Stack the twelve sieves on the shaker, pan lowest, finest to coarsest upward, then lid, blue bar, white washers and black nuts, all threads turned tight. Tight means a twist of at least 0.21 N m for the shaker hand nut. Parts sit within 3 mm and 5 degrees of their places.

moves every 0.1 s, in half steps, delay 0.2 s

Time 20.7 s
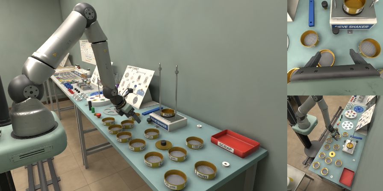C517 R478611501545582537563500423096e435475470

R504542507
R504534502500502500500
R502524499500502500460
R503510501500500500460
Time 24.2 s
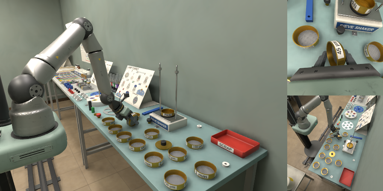C517 R482620506558578525560480423056e426487488

R506498498503494505517
R509500496504490507500
R509502499507488510507
R509500499507488510500
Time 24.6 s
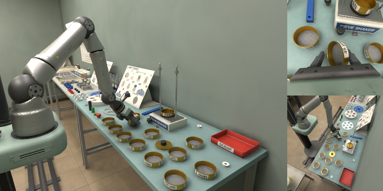C517 R483620506554579529564484425073e431485484

R508500497507486510507
R507502496507486510500
R508502494507488510504
R506502494507488510500
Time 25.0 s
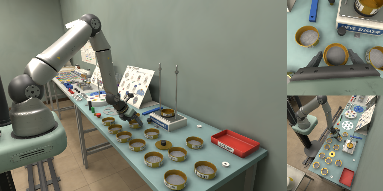C517 R484620505545581538572493431087e442484474

R506500494506490508504
R506500494503494505500
R504500495502496503500
R503500493
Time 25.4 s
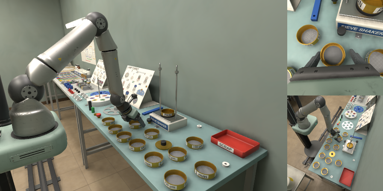C517 R486620504537582544577500437095e449484466

R503500493500500500505
R502500496
R504500495500500500503
R504500492
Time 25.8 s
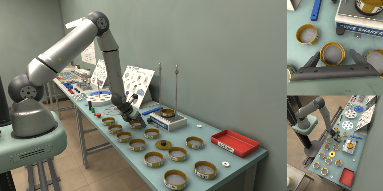C517 R486620503536582545578500437103e450484464

R503500491500500500505
R503500491
R505500489
hold
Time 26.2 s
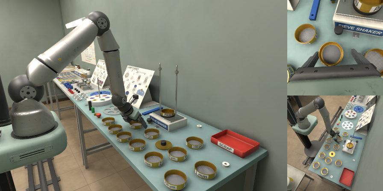C517 R487620501536582545578500437108e451484463

hold
hold
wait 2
R496502505500504500500
R491502511500510500480
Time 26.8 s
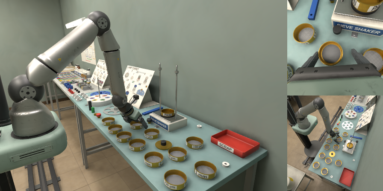C517 R487620500536582545578500437108e451484462

R488500515500510500500
R490500514500510500500
hold
hold
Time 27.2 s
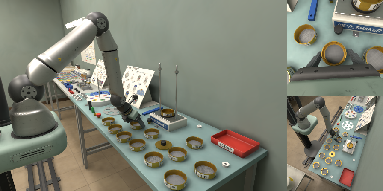C517 R486621503539582542573500431088e448484467

hold
R500500500500500500460
R498500501500500500460
R500500500500500500460
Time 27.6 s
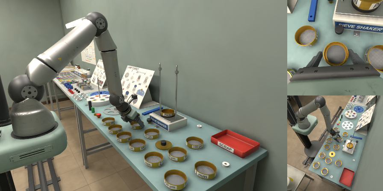C517 R485621503539582542572500431088e448484467

R500500500500500500490
R500500500500500500490
R500500500500500500490
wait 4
R503480501
R507456500
